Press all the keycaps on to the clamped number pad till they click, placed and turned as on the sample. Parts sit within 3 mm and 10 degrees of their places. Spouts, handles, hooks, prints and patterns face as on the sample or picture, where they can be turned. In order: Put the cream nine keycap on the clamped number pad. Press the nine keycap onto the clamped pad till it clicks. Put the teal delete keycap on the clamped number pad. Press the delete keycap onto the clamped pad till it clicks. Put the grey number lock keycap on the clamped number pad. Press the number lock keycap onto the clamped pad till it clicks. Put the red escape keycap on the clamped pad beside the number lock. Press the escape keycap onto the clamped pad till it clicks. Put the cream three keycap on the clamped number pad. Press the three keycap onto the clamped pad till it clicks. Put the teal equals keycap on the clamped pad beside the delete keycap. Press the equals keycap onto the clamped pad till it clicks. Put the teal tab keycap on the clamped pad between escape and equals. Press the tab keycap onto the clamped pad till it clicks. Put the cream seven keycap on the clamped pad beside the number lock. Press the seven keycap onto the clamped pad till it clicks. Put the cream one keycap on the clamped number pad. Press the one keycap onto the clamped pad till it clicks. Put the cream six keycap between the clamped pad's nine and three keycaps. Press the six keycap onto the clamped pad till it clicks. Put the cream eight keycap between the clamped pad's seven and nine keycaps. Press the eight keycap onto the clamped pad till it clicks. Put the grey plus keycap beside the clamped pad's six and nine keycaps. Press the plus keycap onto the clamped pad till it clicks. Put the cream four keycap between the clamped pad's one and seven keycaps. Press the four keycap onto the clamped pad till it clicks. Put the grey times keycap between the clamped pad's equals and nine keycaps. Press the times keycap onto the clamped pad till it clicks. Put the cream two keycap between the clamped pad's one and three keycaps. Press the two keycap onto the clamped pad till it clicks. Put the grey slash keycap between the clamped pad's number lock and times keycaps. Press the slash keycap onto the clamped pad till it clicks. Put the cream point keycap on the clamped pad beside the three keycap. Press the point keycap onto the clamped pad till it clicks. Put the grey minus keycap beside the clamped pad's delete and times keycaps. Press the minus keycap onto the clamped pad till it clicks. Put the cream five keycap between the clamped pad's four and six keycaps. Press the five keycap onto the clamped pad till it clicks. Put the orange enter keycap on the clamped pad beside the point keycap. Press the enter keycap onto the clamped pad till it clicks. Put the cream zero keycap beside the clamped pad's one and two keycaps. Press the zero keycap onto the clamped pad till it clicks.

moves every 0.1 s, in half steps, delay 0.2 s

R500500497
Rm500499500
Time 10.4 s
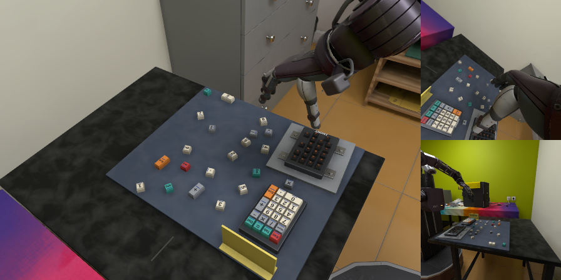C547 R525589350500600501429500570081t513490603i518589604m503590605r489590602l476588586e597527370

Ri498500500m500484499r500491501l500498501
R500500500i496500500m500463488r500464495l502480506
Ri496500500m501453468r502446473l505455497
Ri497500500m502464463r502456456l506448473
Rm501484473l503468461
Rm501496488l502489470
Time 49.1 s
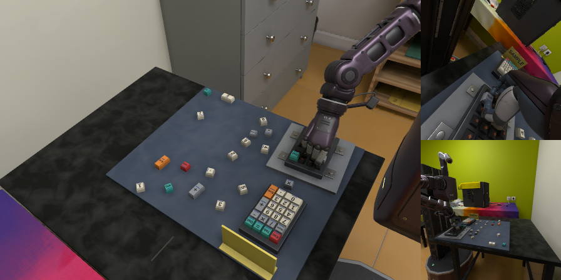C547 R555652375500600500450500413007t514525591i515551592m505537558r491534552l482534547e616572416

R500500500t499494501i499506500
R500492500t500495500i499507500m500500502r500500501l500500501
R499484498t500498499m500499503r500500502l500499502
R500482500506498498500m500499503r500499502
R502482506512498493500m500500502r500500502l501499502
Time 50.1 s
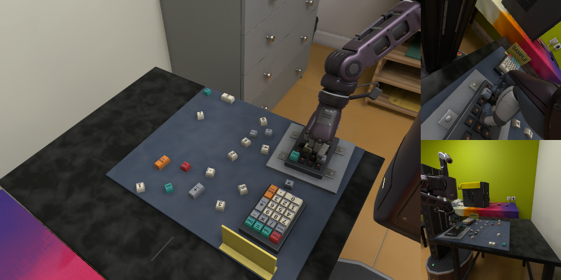C547 R557648380507599512450514414016t513519590i514559592m505537562r491534555l482533550e618570416

R499500498
hold
R500506500
R501512502
R500516500
R499520498
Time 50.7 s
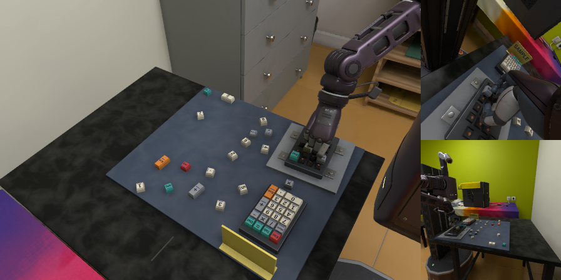C547 R557649381508599513451515414016t513519590i514559592m505536562r492534555l482532550e618570416

R500524497
R503530500
R504528502502500499500i499504504
Ri498507507
hold
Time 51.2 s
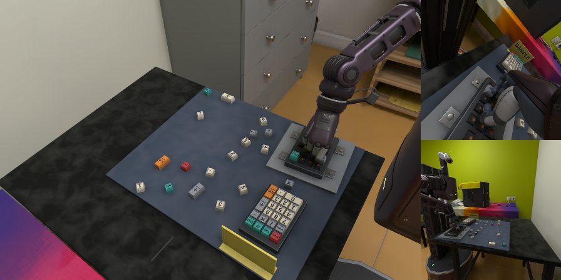C547 R557652380506599512451513414013t513519590i515554585m505536562r492534555l482532550e616571416

Ri497510510
R507518505i497512511
R507498505
R505480506503500498500i497514511
R495476504495504504500
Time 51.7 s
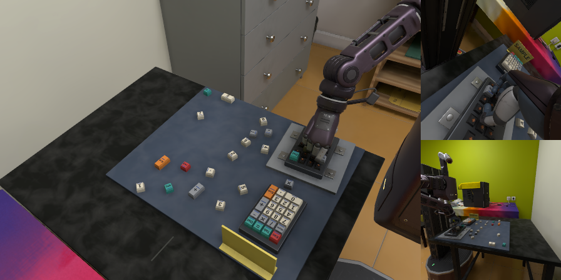C547 R557652380506599511451513414014t514519590i515555587m505536562r492534555l482532550e616571416

R483478501486510508500i498509503
R462484500485522510500i500498498
R440492502489534509500i501493495
R417502502494546505500i502492495
R403510500498554501500
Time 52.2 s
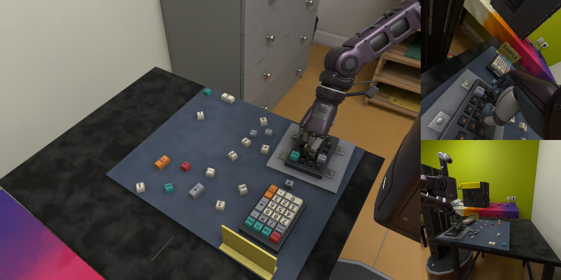C547 R552647381502600503441503420019t514519590i513566596m505536562r492534555l482532550e619570415

R391512497500560500500
R387510496500564500500
R378512497501570502500
R376512499502570503500
R374514498502572503500
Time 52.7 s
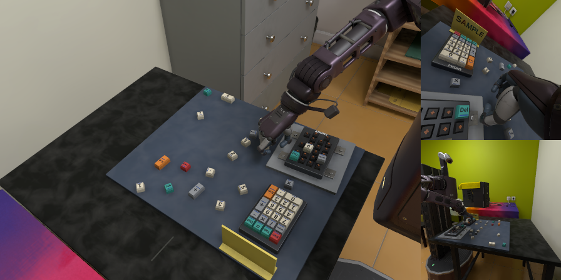C547 R525650381502600500409502460016t514519590i514559591m505536562r492534555l482532550e601576420

R372514500501574502500e386564473
R378514500501570502500e386552466
R388512500501564502500
R402512499503556500500
R418514499503548500500
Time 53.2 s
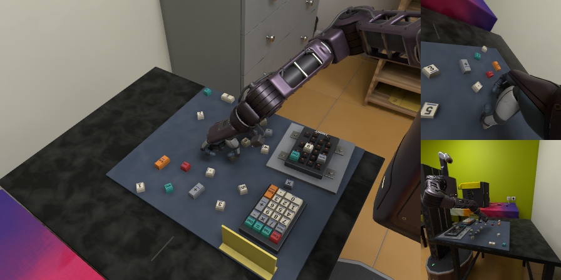C547 R493653381501600499402501521016t514519590i514559591m505536562r492534555l482532550e573592415

R433518499503540500500
R449518500503532500500
R464514500503522500500
R476512499503514500500
R489508499501508502500
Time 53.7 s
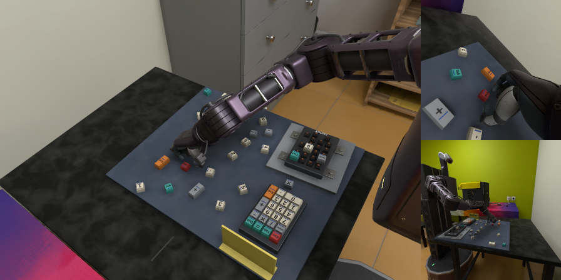C547 R474658381501600499417501556016t514519590i514559591m505536562r492534555l482532550e553600403

hold
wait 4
R502498499
hold
hold
R500508497i500497500
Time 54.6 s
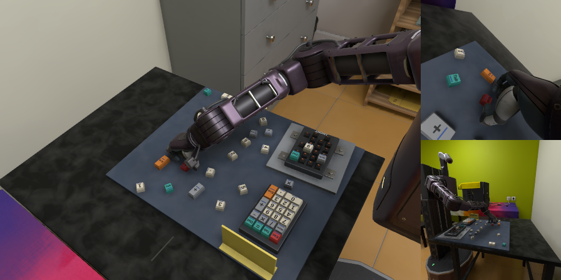C547 R472659381500600499420500560016t514519590i514559591m505536562r492534555l482532550e550602400

R500514497500498500500t501509500i501490500
R500512497
Rt501509500i501495500
Rt500499500i500499500
Rt500497498i500498498m500500498r500500499l500501499
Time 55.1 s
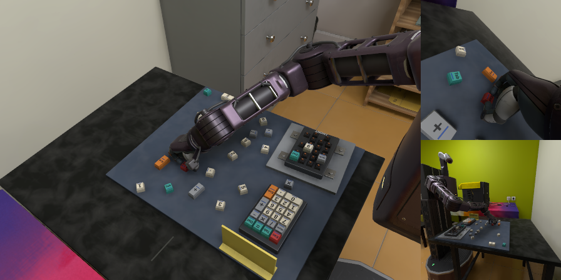C547 R472661381500600499419500559007t514525591i515552592m505536562r492534555l482532550e550603400

Rr500500498l500500498
Rt500500499i500496499m500500497r500500497
Ri500497500l500500498
Rm500500498r500501498
Rl500501498
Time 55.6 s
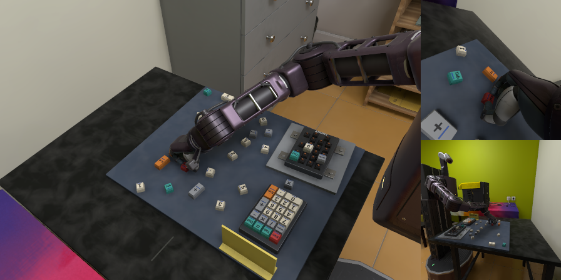C547 R472661381500600499419500559008t514523590i515551591m506536560r492534553l482533548e550603400

Rr500501499
Rm500500499
hold
R500498497
R506490498502494499500
R513482497502484499500
R526478494500470500500e528476532
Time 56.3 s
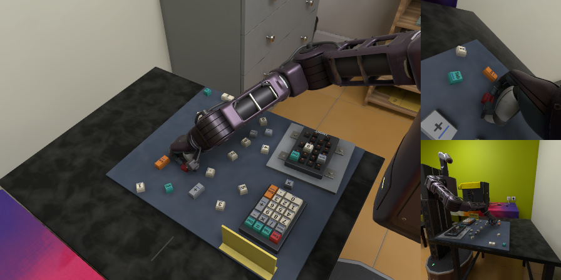C547 R472661381500600499419500559008t514523590i515551592m506536557r492535551l482534546e550603400

R538476493500456500500e542468543
R552474492500440500500e557462549
R565474492500426500500e571454554
R575480489498416501500e570446549
R580484488497410500500
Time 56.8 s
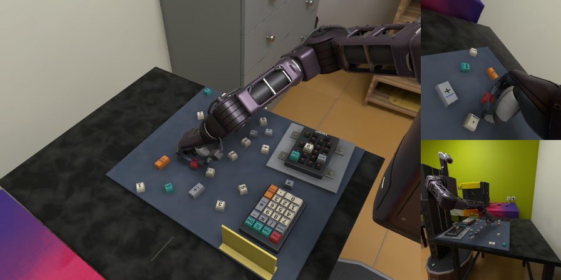C547 R480655380501600501405500530007t514523590i515551592m506536557r492535551l482534546e559597408

R580486488499408498500
R577488487499410498500
R571488490500418500500e515424519
R566488493500424500500
R565490492500422500500
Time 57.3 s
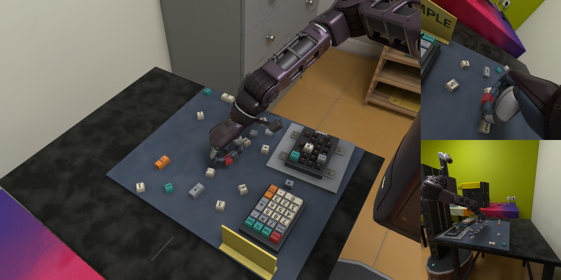C547 R501652377501600501412501453007t514523590i515551592m506536557r492535551l482534546e573580419

R572490488499414498500
R578488486499408498500
R581486486499404498500e511502501
R581488486499404498500e501494502
R581488486499406498500e493490501
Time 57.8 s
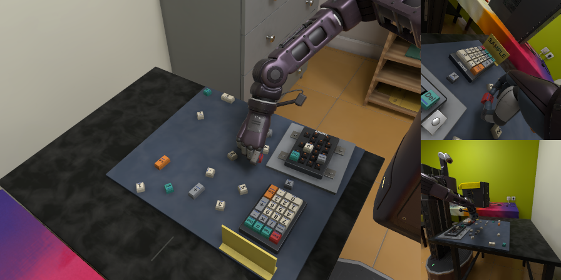C547 R519649375500600501467501406007t514523590i515551592m506536557r492535551l482534546e579575421

R578488486499408498500e487488500
R572490488500414497500e482486499
R567494491502420499500e480490498
R558498492502430499500
R551502493500442497500
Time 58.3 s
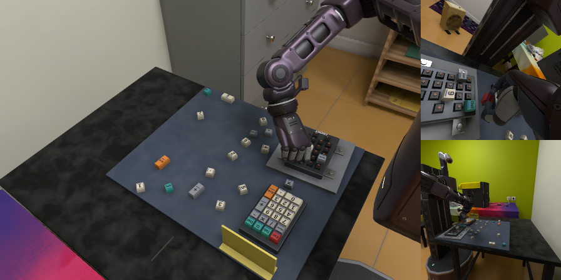C547 R540646372499600500547500412007t514523590i515551592m506536557r492535551l482534546e577572421

R539506494500456497500e478488497
R527508496502468499500e478486497
R518510496502478499500e482496497
R509508495500488500500e490502497
R505504496
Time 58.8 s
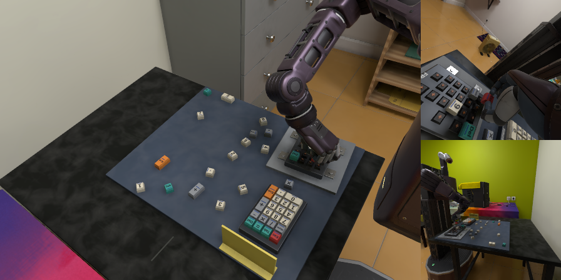C547 R552647371499600500583501444007t514523590i515551592m506536557r492535551l482534546e572570420

hold
hold
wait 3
R500510500500502500500
R501520502500504500500
R501520502502504499500
